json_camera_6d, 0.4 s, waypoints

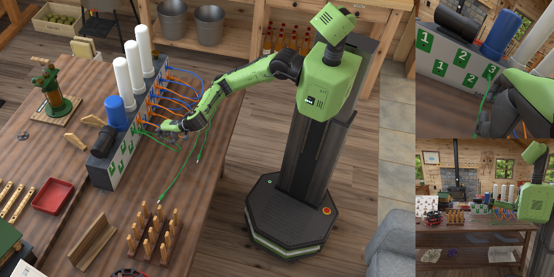R -188 10 1847, -25 63 74, -87 -48 12, 8, tips 17 30 107, 18 64 108, 6 43 74, -10 40 66. Base. Camera 2345, 0 -65 -76
{"arm": {"position": [-0.188, 0.010, 1.847], "rotation": [-0.429, 0.610, -0.666, -0.868, -0.482, 0.119], "gripper": 0.008, "thumb": [0.017, 0.030, 0.107], "index": [0.018, 0.064, 0.108], "middle": [0.006, 0.043, 0.074], "ring": [-0.010, 0.040, 0.066]}, "base": [0.000, 0.000, 0.000]}

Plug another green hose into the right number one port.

{"arm": {"position": [-0.197, 0.010, 1.845], "rotation": [-0.433, 0.599, -0.674, -0.864, -0.489, 0.120], "gripper": 0.009, "thumb": [0.017, 0.030, 0.107], "index": [0.017, 0.064, 0.108], "middle": [0.006, 0.043, 0.074], "ring": [-0.010, 0.040, 0.067]}, "base": [0.000, 0.000, 0.000]}
